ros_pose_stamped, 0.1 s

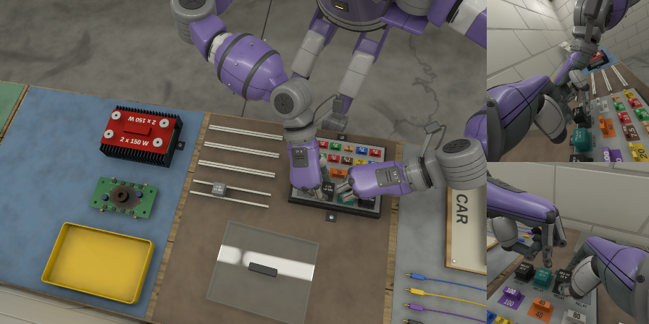R 539 219 71, -10 43 -90, 94 33 5, 13, tips 15 27 124, 15 65 125, 7 44 63, -10 43 56. L 525 255 102, 15 -32 -94, -61 72 -34, 0, tips 21 -43 81, 18 -45 123, 6 -43 74, -10 -40 66. Base. Camera 800 255 827, -27 -28 -92, -54 84 -9
right_pose: {position: {x: 0.5390, y: 0.2186, z: 0.0714}, orientation: {x: -0.557, y: -0.799, z: -0.151, w: 0.168}}
right_gripper: {position: 0.0128}
right_thumb: {thumb_x: 0.0148, thumb_y: 0.0268, thumb_z: 0.1243}
right_index: {index_x: 0.0150, index_y: 0.0649, index_z: 0.1254}
right_middle: {middle_x: 0.0068, middle_y: 0.0444, middle_z: 0.0625}
right_ring: {ring_x: -0.0098, ring_y: 0.0425, ring_z: 0.0558}
left_pose: {position: {x: 0.5249, y: 0.2549, z: 0.1017}, orientation: {x: -0.331, y: 0.927, z: -0.178, w: 0.015}}
left_gripper: {position: 0.0000}
left_thumb: {thumb_x: 0.0212, thumb_y: -0.0434, thumb_z: 0.0805}
left_index: {index_x: 0.0181, index_y: -0.0446, index_z: 0.1233}
left_middle: {middle_x: 0.0060, middle_y: -0.0435, middle_z: 0.0744}
left_ring: {ring_x: -0.0098, ring_y: -0.0402, ring_z: 0.0663}
base: {forward: 0.0000, left: 0.0000, turn_left: 0.000}

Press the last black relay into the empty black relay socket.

right_pose: {position: {x: 0.5391, y: 0.2186, z: 0.0712}, orientation: {x: -0.559, y: -0.797, z: -0.150, w: 0.171}}
right_gripper: {position: 0.0000}
right_thumb: {thumb_x: 0.0159, thumb_y: 0.0380, thumb_z: 0.1216}
right_index: {index_x: 0.0169, index_y: 0.0541, index_z: 0.1225}
right_middle: {middle_x: 0.0068, middle_y: 0.0444, middle_z: 0.0624}
right_ring: {ring_x: -0.0098, ring_y: 0.0418, ring_z: 0.0565}
left_pose: {position: {x: 0.5254, y: 0.2529, z: 0.1006}, orientation: {x: -0.331, y: 0.927, z: -0.178, w: 0.015}}
left_thumb: {thumb_x: 0.0212, thumb_y: -0.0441, thumb_z: 0.0806}
left_index: {index_x: 0.0179, index_y: -0.0461, index_z: 0.1235}
left_middle: {middle_x: 0.0057, middle_y: -0.0434, middle_z: 0.0738}
left_ring: {ring_x: -0.0098, ring_y: -0.0402, ring_z: 0.0662}
base: {forward: -0.0002, left: 0.0000, turn_left: 0.000}
